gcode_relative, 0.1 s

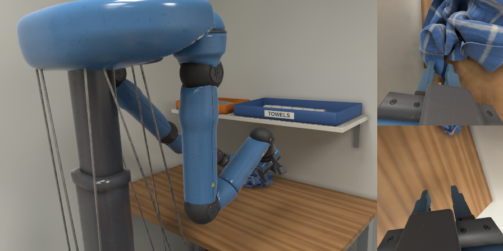R 473 -173 174, 58 24 -78, 81 -25 52, 43. L 752 131 28, 64 -50 -58, -55 21 -80, 24. Camera -565 -806 623, 69 69 -20, 70 -71 -5

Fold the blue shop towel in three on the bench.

T1 G91 G1 X0.0 Y0.1 Z0.0
T2 G91 G1 X1.7 Y-0.6 Z1.4 A0.0 B0.0 C0.0 S34.2
